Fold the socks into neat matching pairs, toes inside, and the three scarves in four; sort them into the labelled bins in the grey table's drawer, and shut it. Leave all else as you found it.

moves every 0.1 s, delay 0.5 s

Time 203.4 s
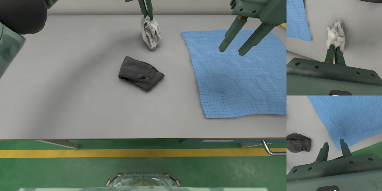C559 R551549308500600500597500474035e613511273 L500559365528595511404527511007e442519300 E500560

L487512501
L488512501
L489512501
L490511500
L491510500
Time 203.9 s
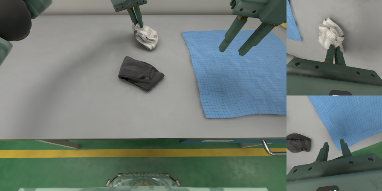C559 R551549308500600500597500474035e613511273 L491567366528595511404527511007e433523301 E500560

L492508500
L494507500
L496504500
hold
hold
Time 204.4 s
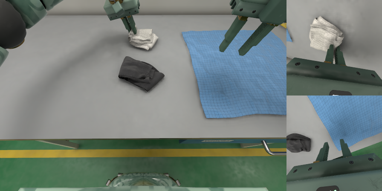C559 R551549308500600500597500474035e613511273 L485574366529595511404527511007e428527301 E500560

hold
hold
hold
L499500500500500500508
L497500500
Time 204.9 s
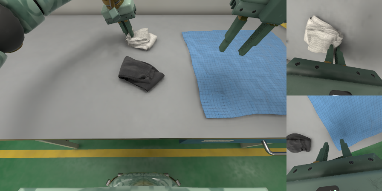C559 R551549308500600500597500474035e613511273 L482577367529595511404527511007e427529301 E500560

L496499499500500500508
L496499499
L496499500500500500508
L495500500
L495500500500500500508
L496499500
L496499500501500500508
L495500500
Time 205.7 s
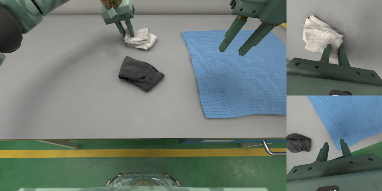C559 R551549308500600500597500474035e613511273 L481577367529595510404527511031e425529301 E500560

L495500499500500500508
L496500499
L496500500
hold
hold
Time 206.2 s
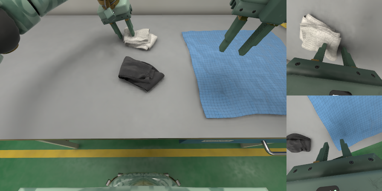C559 R551549308500600500597500474035e613511273 L478577367529595511404527511047e423529300 E500560

hold
L500489499
L500478499
L500472499
L500471499
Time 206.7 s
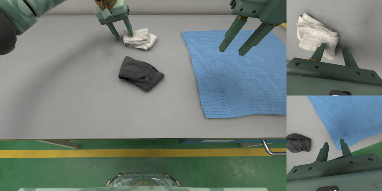C559 R551549308500600500597500474035e613511273 L476577367529595511404527511055e422529300 E500560

L499471497500499502500
L497471495499498505494
L495471489499498507500
L492471483499498507500
L489472477499497507500
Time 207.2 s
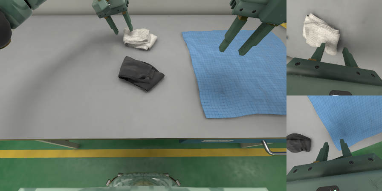C559 R551549308500600500597500474035e613511273 L476568367529595511404528511055e423524300 E500560

L487474472499497507495
L485477467499498507500
L484479464499498507500
L484482463498498507500
L485486463498498506496
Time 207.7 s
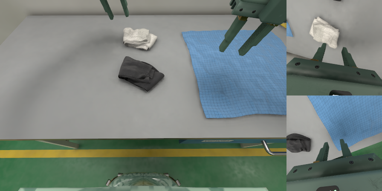C559 R551549308500600500597500474035e613511273 L473552362518598511402518507049e421513297 E500560

L486489466499498505500
L488492471499499504500
L493496482
hold
hold
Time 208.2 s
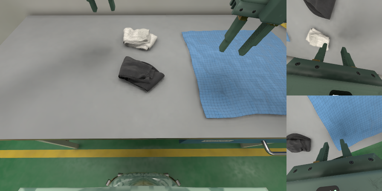C559 R551549308500600500597500474035e613511273 L465541343505599510400505502040e409502290 E500560

hold
hold
B500497500
B500491500
B500484500
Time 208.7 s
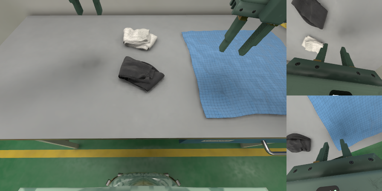C559 R551549308500600500597500474035e613511273 L461539333501600509400501501040e404499286 E500560

B500478500
B500473500
B500467500
B500461500
B499456500
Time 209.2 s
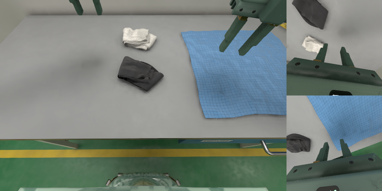C559 R551549308500600500597500474035e615511273 L461539334501600509400501501040e406499286 E500560

B499452500
B500447500
B500443501
L501499500 B500440501
B500437500
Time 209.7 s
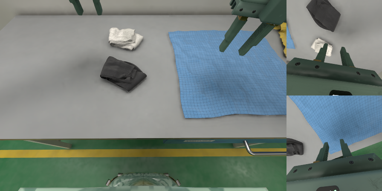C559 R551549308500600500597500474035e616511273 L461539334501600509400501501040e407499286 E500560

B499435500
B499433500
B500431500
B500430500
B499431500
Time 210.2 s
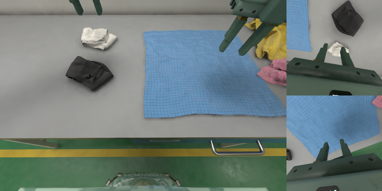C559 R551549308500600500597500474035e617511273 L461538334501600509400501501040e408498286 E500560

B499432500
B500433500
B500434500
B500436500
B500439501
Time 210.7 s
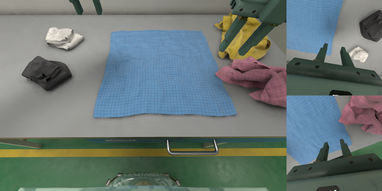C559 R551549308500600500597500474035e617511273 L461539334501600509400501501040e408498286 E500560

B499442501
B499446500
B500450500
B500455500
B500460500
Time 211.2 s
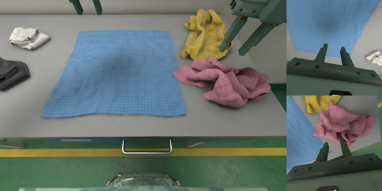C559 R551549308500600500597500474035e616511273 L461538334501600509400500501040e407498286 E500560

B500466500
B500471500
B500477500
B500483500
B499489500
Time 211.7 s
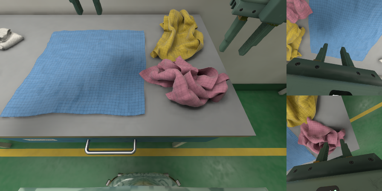C559 R551549308500600500597500474035e615511273 L461538334500600509400500501040e406498286 E500560

hold
hold
hold
hold
hold
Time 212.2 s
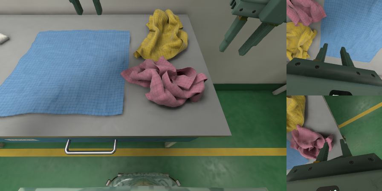C559 R551549308500600500597500474035e613511273 L461538334500600509400500501040e404498286 E500560

hold
hold
R499499500500498500500 L500501498500503500500
R498499501500497500500 L501502496500506499500
R497500501500496500500 L501503495500508499500
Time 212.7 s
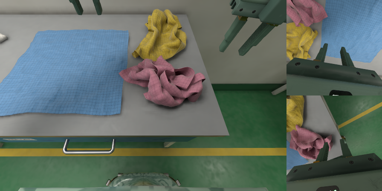C559 R551549308500600500597500474035e613511273 L461538334501600509400501501040e404498286 E500560

R496500501500495500500 L501503495500509499500
R496499501500494500500 L502504494500509499500
R495499502501494500500 L502504494500510499503
R494499502501494500500 L502505494500511498500
R494499502500493500500 L502505494500512498500
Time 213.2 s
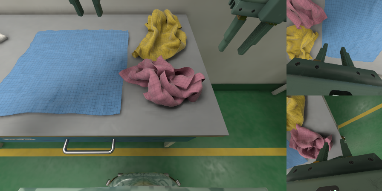C559 R550549308500600500598500478035e613511274 L462540332502600509400501509040e403500286 E500560

R493500502500493500500 L502506493500512499500
R493500502500493500500 L503506493500513499500
R492499503500493500500 L503506493500513498500
R491499503500492500500 L503507493500513498503
R490499503501492500500 L503507492500514498500
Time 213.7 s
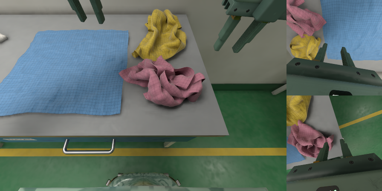C559 R548549310500600500600500490035e610510276 L463542330507599508404504529043e400504287 E500560

R490499503501492501497 L504507493500514498500
R490499503500492501500 L504508493500515498500
R490500504500492500500 L503508493500515499500
R489500504501492500500 L504508493500515499500
R488499503501491500500 L504508493500515498504
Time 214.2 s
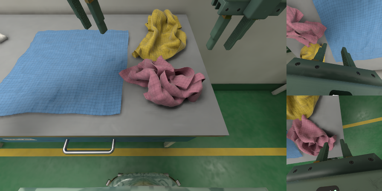C559 R543549312500600500600500505035e606509279 L464546326511599506415507552046e398510287 E500560

R488499503500491500500 L504508493500514498500
R488499504500492500500 L504509493500514498500
R488500504500492500500 L505508494502514498500
R488501504500491500500 L504508494503514498500
R487502503501491500500 L504508494503514498500
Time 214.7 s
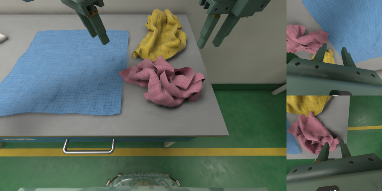C559 R537549314500600500598500521032e601508282 L467551322516599502434509574050e396516289 E500560

R486503504501492501500 L505509495503514498500
R486504504500492501500 L505509495503513498500e501516502
R486505503500492500500 L505508495503512498500e501516502
R486506503501492500500 L505508495502512498500
R486506504501492500500 L505508496502512498500
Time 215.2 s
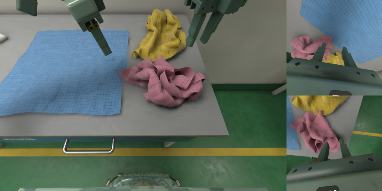C559 R530549316500600500593500537032e595507286 L469556319519598501457508590050e396523289 E500560

R487505503500493500500 L505507496503511499500
R487505503500494500500 L504507496503510499500
R488505503500494501500 L504507497502509498500
R489505503500494501500 L504506497502508498500
R490504502500495500500 L504505497502508499500
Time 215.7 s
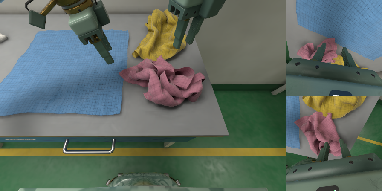C559 R522553319500600500586500551032e589508290 L472561317523597500480505598050e396531290 E500560

R491503501501496500500 L503504497501507499500
L502502498501504500500
R499500500
R500499499500500500500 L500500500500500500500
hold
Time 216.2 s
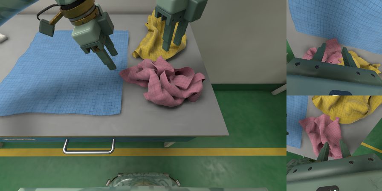C559 R516556321500600499580500560032e583509293 L474565316526597500497501600050e396536291 E500560

hold
R500500500500503500500 L499499499
R499500501500506500500 L498499499
R498499501500508500500 L497499499
R498499501500510500500 L497499499
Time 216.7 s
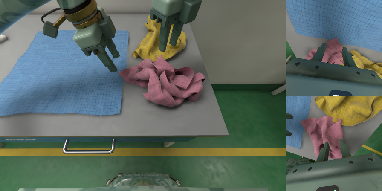C559 R514556321500600500578500562032e582509293 L474566315526597500501500600050e397537291 E500560

R498500501500511500500 L497499499
R498501501500511500500 L497499500
R498501501500512500500 L497499500
R498501501500513500500 L497499500
R497501501499513500500 L497499499
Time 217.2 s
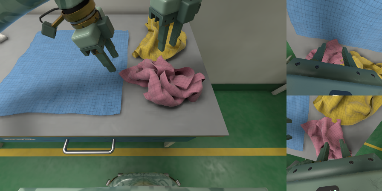C559 R514556322500600500585500552032e581510294 L473566315526597500501500600050e396537290 E500560

R497502501499514500500 L497500499
R497503501500515500500 L497500500
R498503501500515500500 L497499500
R497503501500515499500 L497499499
R497504501500515499500 L498499499
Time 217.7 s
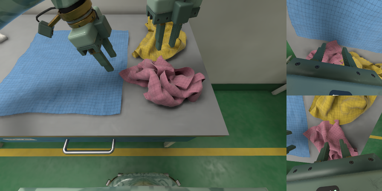C559 R512557323500600500595500531032e580511295 L472566315526597500501500600050e395537289 E500560

R497505501500515500500 L498499499
R497505501500515500500 L499499500
R497504501500515500500
R497505501499514500500 L499500499
R497507501499514500500
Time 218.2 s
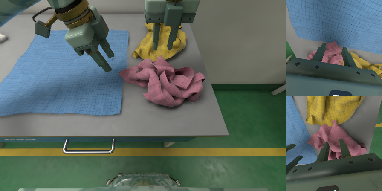C559 R511559323500600500600500502032e578513296 L470566316526597500501500600050e393537289 E500560

R497508501500514500496
R497511501500514500500
R497514501500512500500
R498514500500508500500 L500499500
R499512499500505500500
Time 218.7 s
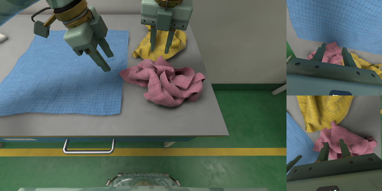C559 R509563324500600500596500474032e576517297 L470566316526597500501500600050e393537288 E500560

R500510499
R500510499
R500509499
R501507499
R501503500
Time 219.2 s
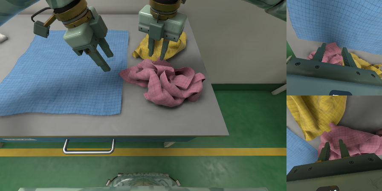C559 R508570325500600500590500456028e576522298 L469566316526597500501500600050e393537288 E500560

R500500500
hold
hold
hold
R500500499500500500494
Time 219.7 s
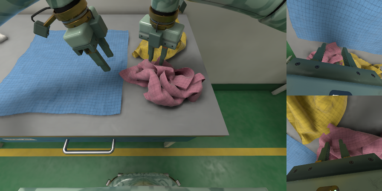C559 R508574325500600500590500455028e576525298 L469566316526597500501500600050e393537288 E500560

R501501499
R501503499500500500490
R502502499
R502500498500500500494
R502499498
R502499498500500500489
hold
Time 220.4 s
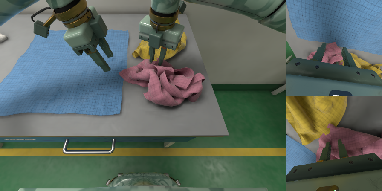C559 R508575325500600500590500455017e576525298 L470566316526597500501500600050e393537288 E500560

R501499499
hold
R501500499
hold
hold
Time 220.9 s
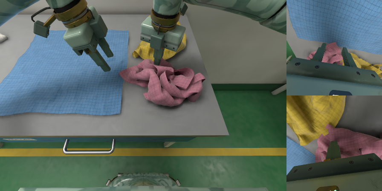C559 R509575324500600500590500455000e577525298 L470566316526597500501500600050e393537288 E500560

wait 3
R500494500
R500489501
R501486501
R502485501
R504484501
R505484501
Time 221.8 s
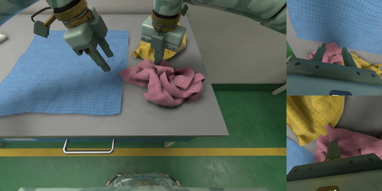C559 R509575324500600500590500455000e578525298 L469566316526597500501500600050e393537288 E500560

R505485500501499500500
R506486500501498500500
R508488499500496500500
R511490499500494500500
R513491498500493499500
